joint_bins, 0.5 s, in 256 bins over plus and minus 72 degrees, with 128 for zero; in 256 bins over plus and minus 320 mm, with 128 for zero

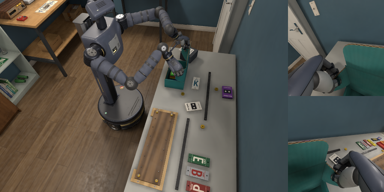R joints 67 10 -48 88 18 -105 89, 660 -46 201, 24 27 -93, 77 -64 2, 0, tips 15 41 124, 21 55 126, 4 53 125, -12 51 121, -28 50 109. L joints 92 41 -84 102 50 -94 116, 631 202 201, 29 -20 -93, -61 -79 -2, 0, tips 16 -40 124, 21 -54 126, 4 -52 125, -12 -49 122, -28 -49 110. Torso joints 628. Base. Camera 836 -947 1135, -29 53 -80, 92 39 -8

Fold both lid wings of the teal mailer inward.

119 128 119 146 108 125 148 0 128 128 128 128 127 128 128 128 128 128 128 128 128 128 128 123 125 123 145 107 117 157 0 128 128 128 128 128 128 128 128 128 128 128 128 128 128 128 128 128 128 128
